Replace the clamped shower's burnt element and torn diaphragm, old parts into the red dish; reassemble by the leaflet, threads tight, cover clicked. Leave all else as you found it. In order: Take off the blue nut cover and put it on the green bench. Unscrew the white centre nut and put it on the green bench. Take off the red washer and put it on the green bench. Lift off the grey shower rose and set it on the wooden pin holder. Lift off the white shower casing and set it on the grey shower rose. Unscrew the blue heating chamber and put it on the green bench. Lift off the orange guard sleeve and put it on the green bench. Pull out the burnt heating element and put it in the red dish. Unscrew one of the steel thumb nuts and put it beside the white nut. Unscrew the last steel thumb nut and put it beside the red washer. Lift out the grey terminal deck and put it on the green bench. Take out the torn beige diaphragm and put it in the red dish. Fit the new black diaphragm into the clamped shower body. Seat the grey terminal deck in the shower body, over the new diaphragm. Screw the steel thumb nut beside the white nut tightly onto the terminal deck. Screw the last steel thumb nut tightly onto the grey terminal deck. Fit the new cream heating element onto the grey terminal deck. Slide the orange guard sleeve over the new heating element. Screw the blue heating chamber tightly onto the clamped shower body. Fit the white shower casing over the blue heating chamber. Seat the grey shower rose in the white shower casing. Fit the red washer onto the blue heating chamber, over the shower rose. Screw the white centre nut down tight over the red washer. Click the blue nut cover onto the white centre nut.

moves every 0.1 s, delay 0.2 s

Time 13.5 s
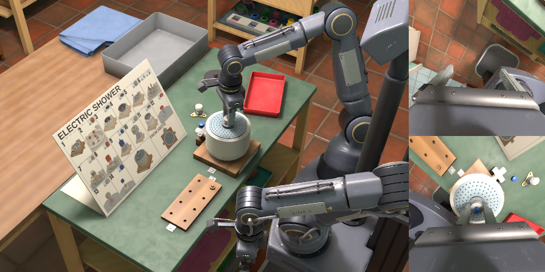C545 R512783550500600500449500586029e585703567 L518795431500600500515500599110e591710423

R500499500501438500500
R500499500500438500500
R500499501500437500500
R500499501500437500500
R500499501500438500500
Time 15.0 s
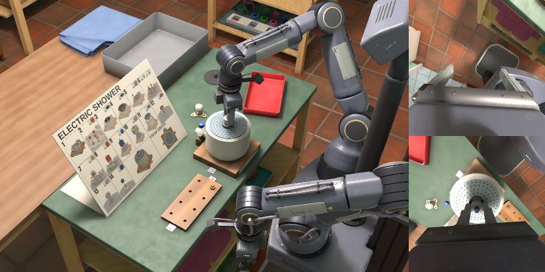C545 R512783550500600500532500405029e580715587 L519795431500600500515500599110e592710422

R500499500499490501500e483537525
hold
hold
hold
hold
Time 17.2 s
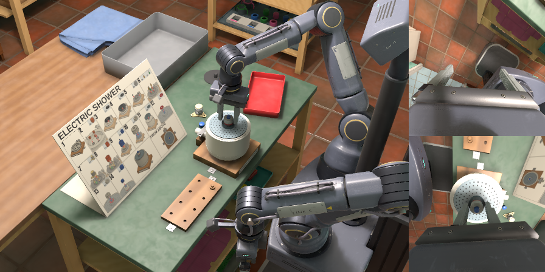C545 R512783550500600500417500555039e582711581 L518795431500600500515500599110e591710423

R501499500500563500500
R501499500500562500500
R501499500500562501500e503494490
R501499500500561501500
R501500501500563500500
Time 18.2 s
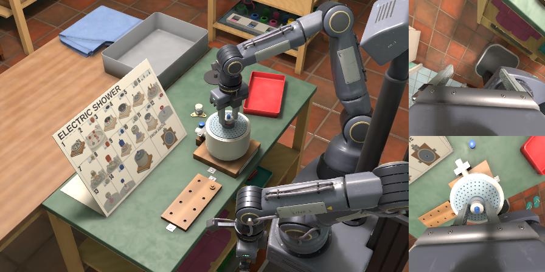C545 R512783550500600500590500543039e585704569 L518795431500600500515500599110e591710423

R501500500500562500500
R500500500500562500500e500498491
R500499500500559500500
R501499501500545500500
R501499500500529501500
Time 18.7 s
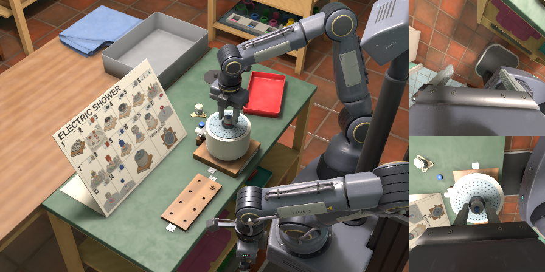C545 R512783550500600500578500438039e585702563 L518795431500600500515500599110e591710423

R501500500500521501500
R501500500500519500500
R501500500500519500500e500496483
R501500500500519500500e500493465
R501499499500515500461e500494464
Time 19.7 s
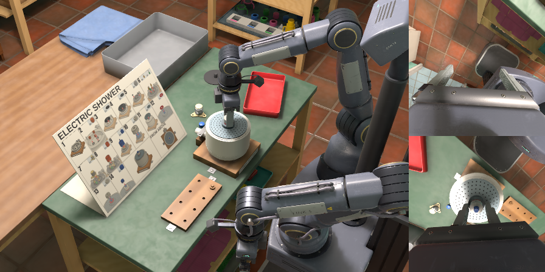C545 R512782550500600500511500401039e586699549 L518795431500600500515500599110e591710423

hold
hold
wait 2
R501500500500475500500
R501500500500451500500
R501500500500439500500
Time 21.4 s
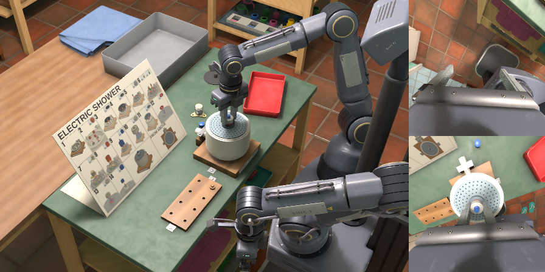C545 R512782550500600500563500578028e586701563 L518795431500600500515500599110e592710422

R500500500500437500500
R500500500500439500500
R500500500500437500500
R500500500500438500500
R500500500500437500500
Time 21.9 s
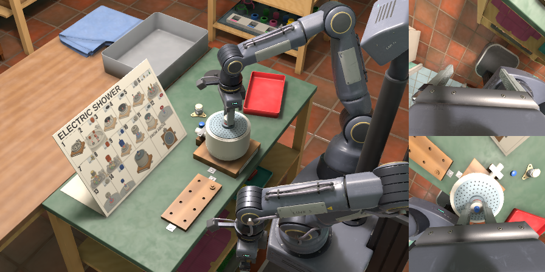C545 R512782550500600500459500591028e585704569 L518795431500600500515500599110e592710422

R500500500500438500500
R500500500500437500500
R500500500500438500500
R500500500500437501500
R500500500500438501500
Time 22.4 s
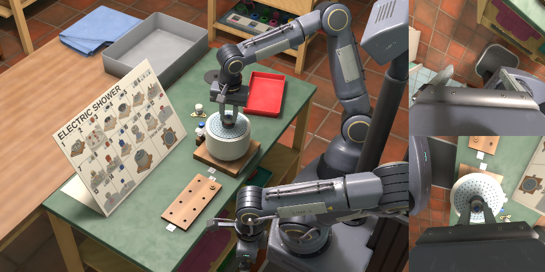C545 R512782550500600500401500513028e584706574 L518795431500600500515500599110e592710422

R500500500500438500500
R501500500500438500500
R501500500500437500500
R501500500500438500500
R501500500500440500500
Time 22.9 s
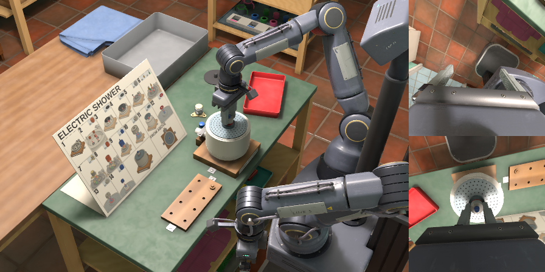C545 R512782550500600500455500411028e582711582 L518795431500600500515500599110e592710422

R501500500500454500500
R501500500500468500500
R501500500500476500500e497507508
R501500500500477500500e492517517
R501500499500477500500e480538532
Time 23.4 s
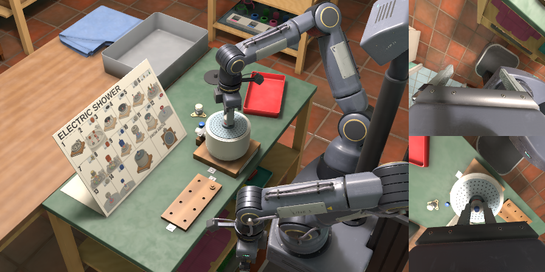C545 R512782550500600500528500404028e580715587 L518795431500600500515500599110e592710422

R501500500500482500512e477547534
hold
R501500501500498500500e495512507
hold
hold
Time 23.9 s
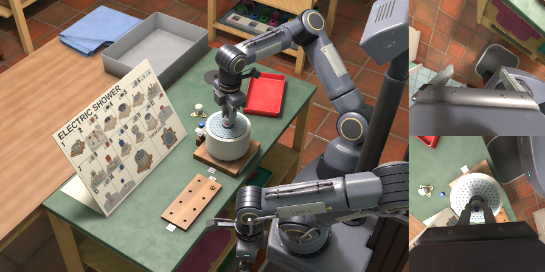C545 R512782550500600500551500414039e573729598 L518795431500600500515500599110e592710422

hold
R501499499
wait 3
R501499500500525500500
R501499500500550500500
R501499499500562501500e509483490
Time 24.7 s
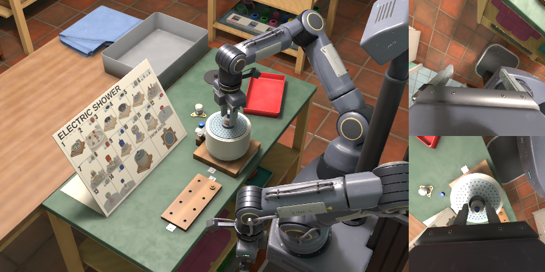C545 R512782550500600500549500413040e574729597 L518795431500600500515500599110e591710423

R501500499500562501500
R501500500500561500500
R500499500500562500500
R500498500500563501500
R501499500500561501500e507487489
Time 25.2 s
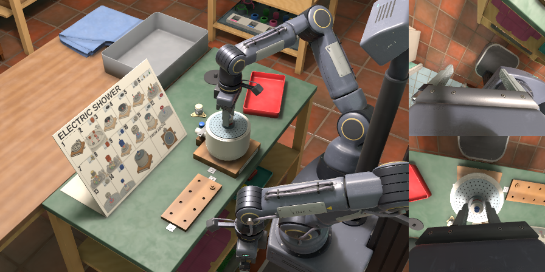C545 R512782550500600500445500417040e578720591 L518795431500600500515500599110e591710423

R502499500500561500500
R501500500499562500500
R501499500500562500500
R501499500500561500500
R501499500500561500500
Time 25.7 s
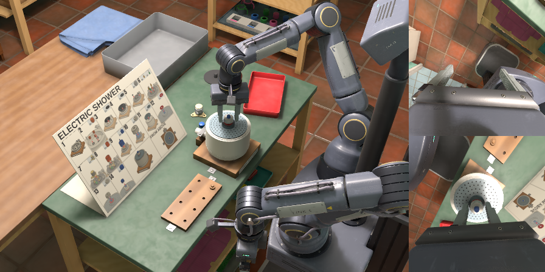C545 R512782550500600500401500514040e581713584 L518795431500600500515500599110e591710423

R500500500500562500500e504492489
R501499500500562500500
R501499500500563500500
R501499500500562500500
R501499500500562500500
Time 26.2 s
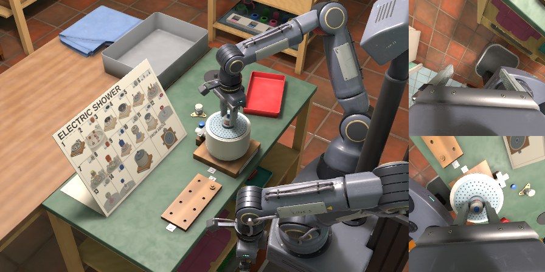C545 R512782550500600500468500595040e583708577 L518795431500600500515500599110e591710423

R501500500500562501500
R501500500500562501500e502495490
R501499500500562500500
R500499500500562500500
R500499500500562500500
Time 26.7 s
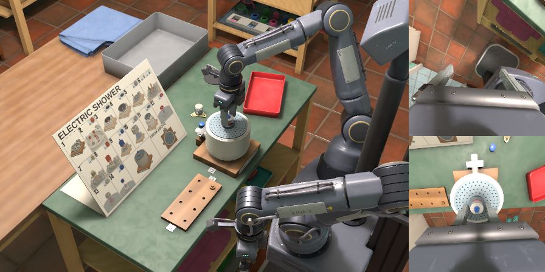C545 R512782550500600500572500570040e585704571 L518795431500600500515500599110e591710423

R501500500500562500500
R501499500500563500500
R501499500500562501500
R501499500500563501500
R501500500500560500500e501497492
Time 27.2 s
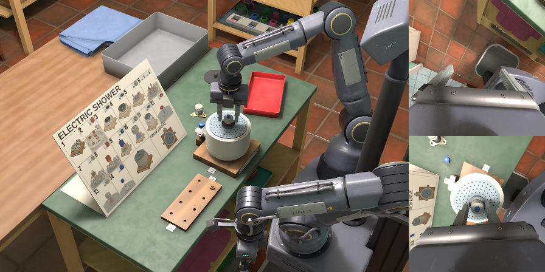C545 R512782550500600500594500467040e585702564 L518795431500600500515500599110e591710423

R501500500500545500500
R501500501500529500500
R501499501500521500500
R501499500500519500500
R501500500500518500500e501496482
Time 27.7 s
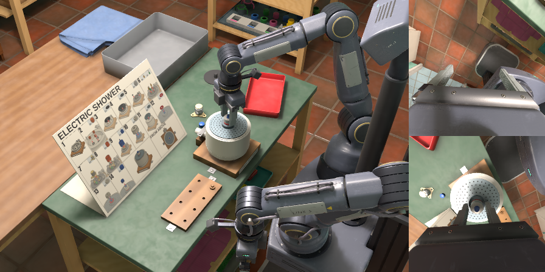C545 R512782550500600500540500409040e586701561 L518795431500600500515500599110e591710423

R501501500500518500500e501493464
R501499499500514500461e501494464
R501498500500507501500
hold
R501500501
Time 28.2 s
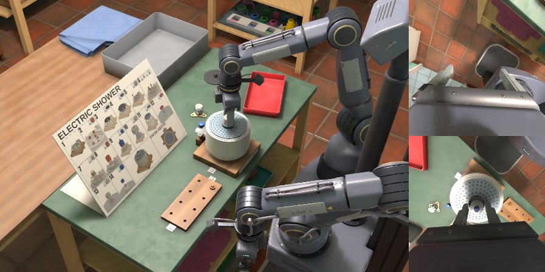C545 R512782550500600500512500401038e586698549 L518795431500600500515500599110e591710423

hold
hold
R501500500500500500500
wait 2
R501500500500475500500
R501500500500451500500
R501499500500439500500
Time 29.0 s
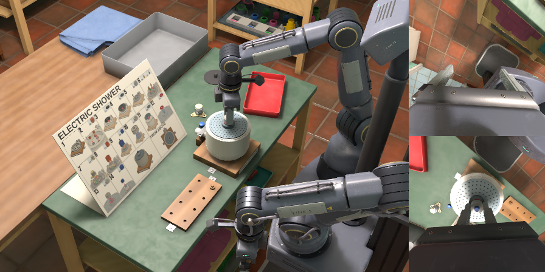C545 R512782550500600500514500401029e586698549 L518795431500600500515500599110e591710423

R501499500500438500500
R501499501500438500500
R501499501501438500500
R501499501501438500500
R500499501500437500500
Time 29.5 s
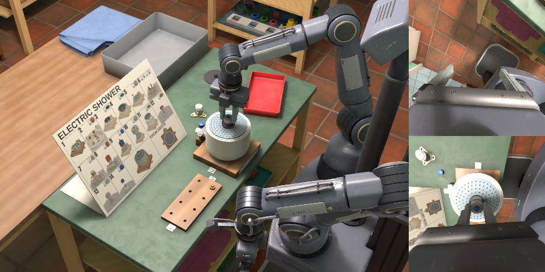C545 R512782550500600500597500477029e586700557 L518795431500600500515500599110e591710422

R500499501500437500500
R500499501500437500500
R500499501500438500500
R500499500500437500500
R500499500500439500500
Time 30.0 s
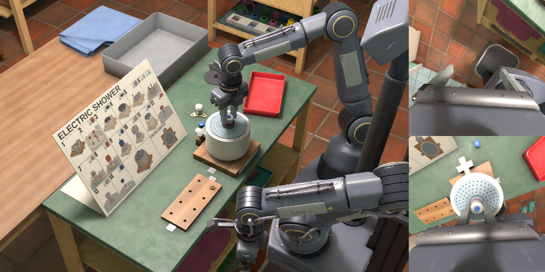C545 R512782550500600500562500578029e586701563 L518795431500600500515500599110e591710422

R500498500500438500500
R500498500500438500500
R500498500500438500500
R500498500500438500500
R500498500500438500500
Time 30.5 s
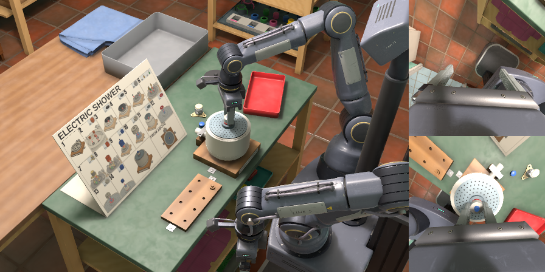C545 R512782550500600500468500595029e585703568 L518795431500600500515500599110e591710423

R500498500500437500500
R500498500500437500500
R500498500500439500500
R500498500500438500500
R500498500500438500500
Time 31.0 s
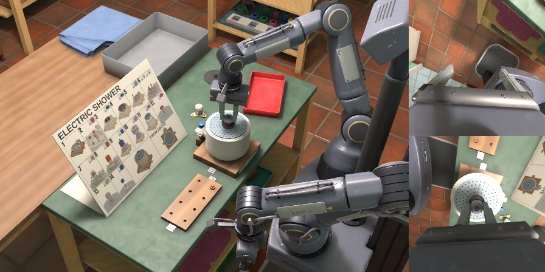C545 R512781550500600500400500502029e584707575 L518795431500600500515500599110e591710423

R500497500500438500500
R501497500500437500500
R501497500500437500500
R501497500500436500500
R501499500500440500500
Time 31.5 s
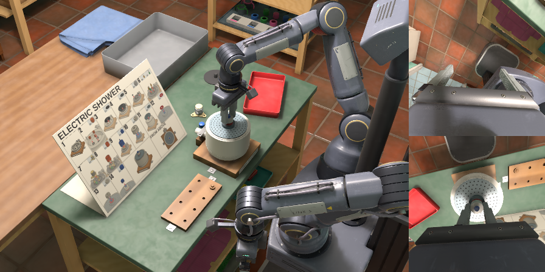C545 R512781550500600500444500417029e583710580 L518795431500600500515500599110e591710423

R501500500500454500500
R501500500500469500500
R501499500500476500500e496508508
R501500499500478500500e490519518
R501501499500478500500e479540533
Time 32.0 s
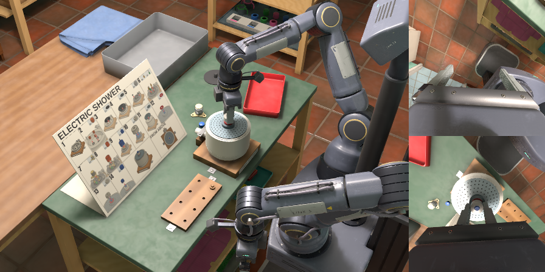C545 R512781550500600500528500404029e581715586 L518795431500600500515500599110e591710423

R501500501500483500500e475548534
R501499501500491500500
R501499500
hold
hold
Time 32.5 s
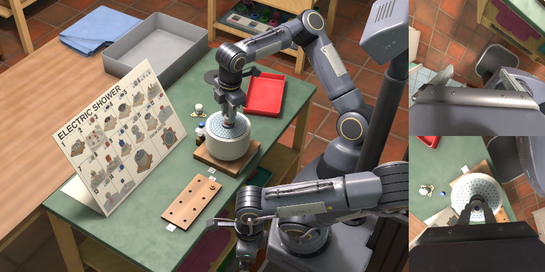C545 R512781550500600500551500414029e573729598 L518795431500600500515500599110e592710422

R501488500e498502501
R501476500500501500500e497501499
R500466503500509500500e501493494
R500462507500517500500
R500471517500523500500
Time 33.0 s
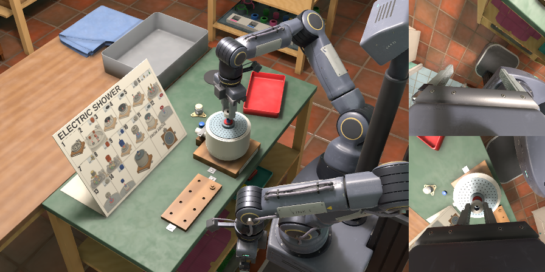C545 R512773551500600500546500411029e573729597 L518795431500600500515500599110e591710423

R498488527500527500500
R497512538500536500500
R496532544500546500500
R496544543500552500500e515507515
R496550541500557501500e511509514
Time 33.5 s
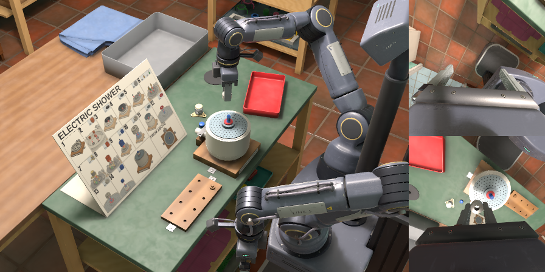C545 R510771566500600500490500400029e580725598 L518795431500600500515500599110e592710422

R496552536500557501500e508509512
R497553534500556500500e504509509
R497556532500553500500e499512509
R498555527501547500500e496514509
R499550520501537500500
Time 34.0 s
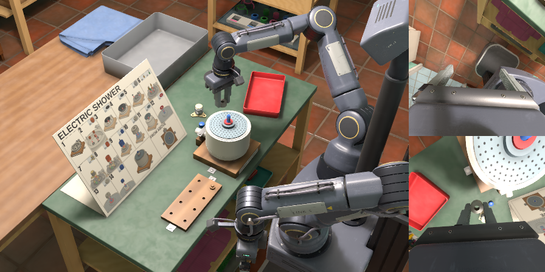C545 R508796584500600499415500448029e583729603 L518795431500600500515500599110e592710422

R499543513500527501500
R500530506500515501500
R501516501
R501507500
hold
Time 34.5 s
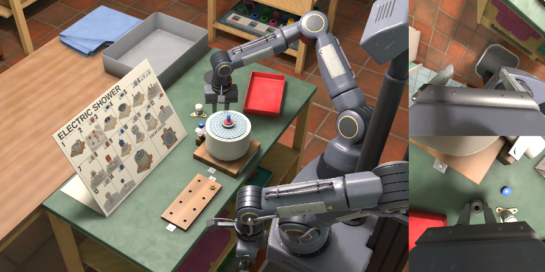C545 R508819592500600500400500496029e581736607 L518795431500600500515500599110e591710422

hold
R500500499500500500512
hold
hold
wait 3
R501497500
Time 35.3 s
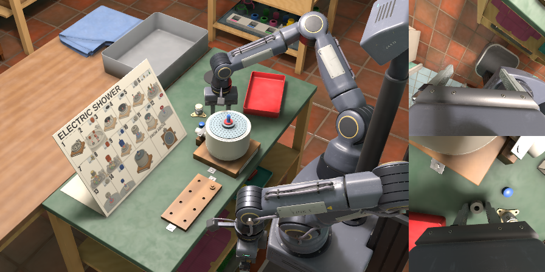C545 R507820592500600500400500495041e580737607 L518795431500600500515500599110e591710423

R501489500
R501478499
R501466493500503500503
R502457487500506500500
R503450479500509500500e507479486
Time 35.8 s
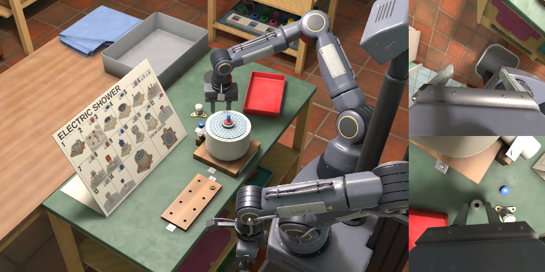C545 R508812591500600500400500497041e582733605 L518795431500600500515500599110e591710423

R504447475500511500500e506478484
R504446471500513500500e505477482
R504446469500514500500
R505449467500514500500
R505450464500514500500
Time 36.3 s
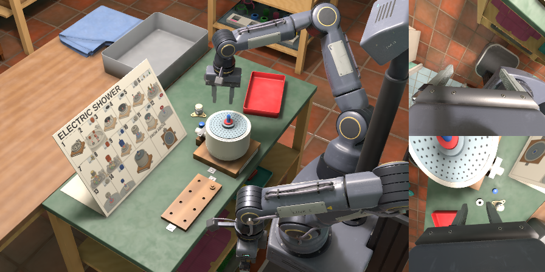C545 R509785578500600500401500517044e585721596 L518795431500600500515500599110e591710423

R505454461500514499500
R505461460500513499500
R505478462499511500500
R505497466499509500500
R504520476500508500500
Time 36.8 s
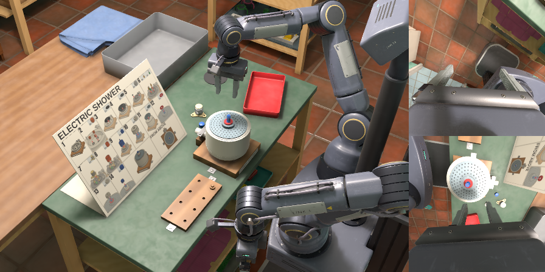C545 R511764558500600500408500540044e584712585 L518795431500600500515500599110e591710423

R503536482500508500500e493505502
R502541491500507500500
R501534497499505500500
R501525500
R501517500500501500460
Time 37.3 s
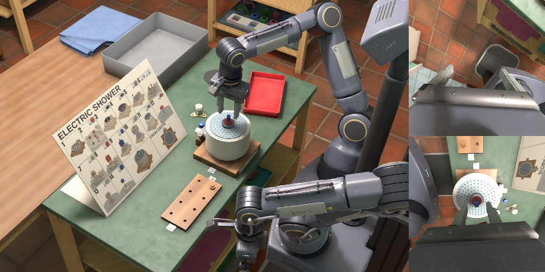C545 R512780550500600500414500552044e581714586 L518795431500600500515500599110e592710423

R501509500500500500460
R501502500500500501460
R501499500
hold
R500500500500500500469
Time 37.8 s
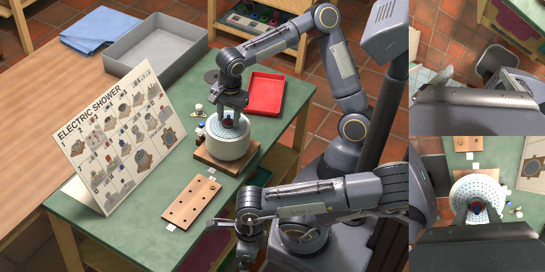C545 R512784550500600500415500552031e580715586 L518795431500600500515500599110e592710423

hold
hold
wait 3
R501490500
R501479500
R501470499
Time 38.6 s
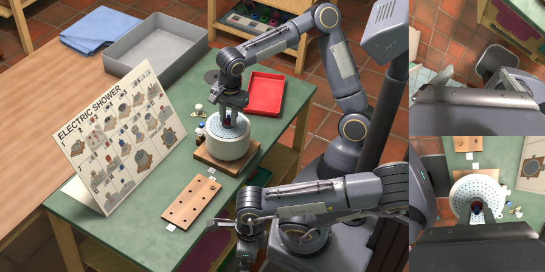C545 R512783550500600500415500552027e580715586 L518795431500600500515500599110e592710422

R499469498
R492473494500502500500
R483482489500503500500
R472501482500504500500
R463517476500505500500
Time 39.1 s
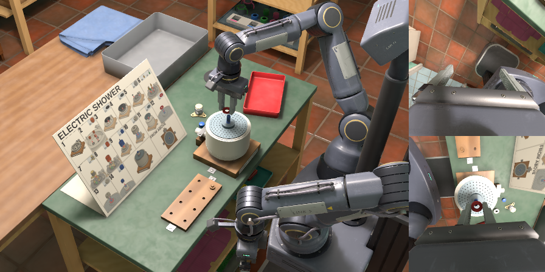C545 R508770548500600500416500554027e578713582 L518795431500600500515500599110e592710423

R460531474500506500500e453522484
R461536475500507500500e457524483
R462541475500508501500e459526480
R464542476500508501500e463527478
R465544477500508501500e464529477
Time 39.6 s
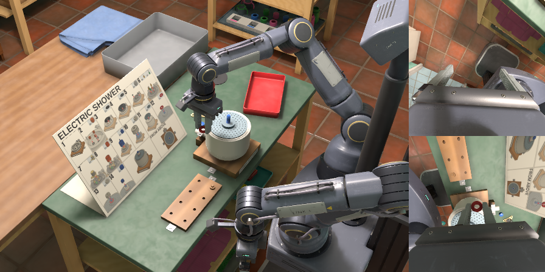C545 R488785535501600500423501563027e556724573 L518795431500600500515500599110e591710423

R466544478500508501500e466531475
R467546479500508501500
R471546481500506501500
R478541485500505501500
R486534491
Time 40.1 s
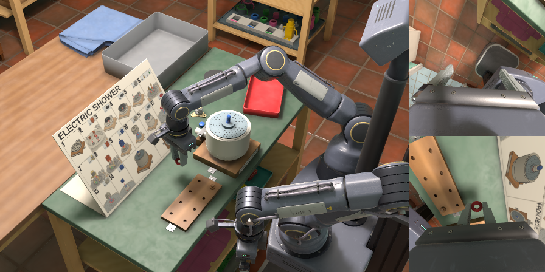C545 R470808524501600500432500573027e539740560 L518795431500600500515500599110e592710423

R493524496500502501500
R498515499
R500507500
hold
hold
